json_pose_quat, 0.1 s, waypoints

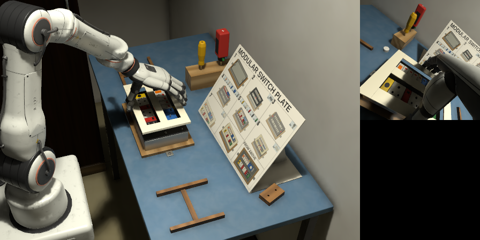R 485 339 103, -1 0 -100, 100 1 -1, 136, tips 21 -22 171, 30 161 169, 6 161 172, -17 161 166, -40 151 142. Base. Camera 189 -878 1155, 23 70 -67, 95 -31 -1
{"arm": {"position": [0.485, 0.339, 0.103], "rotation": [0.003, -0.704, -0.710, 0.003], "gripper": 0.136, "thumb": [0.021, -0.022, 0.171], "index": [0.030, 0.161, 0.169], "middle": [0.006, 0.161, 0.172], "ring": [-0.017, 0.161, 0.166], "little": [-0.040, 0.151, 0.142]}, "base": [0.000, 0.000, 0.000]}

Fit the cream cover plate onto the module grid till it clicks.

{"arm": {"position": [0.486, 0.339, 0.104], "rotation": [0.002, -0.702, -0.712, 0.001], "thumb": [0.018, 0.015, 0.176], "index": [0.030, 0.138, 0.176], "middle": [0.006, 0.144, 0.175], "ring": [-0.017, 0.152, 0.169]}, "base": [0.000, 0.000, -0.001]}
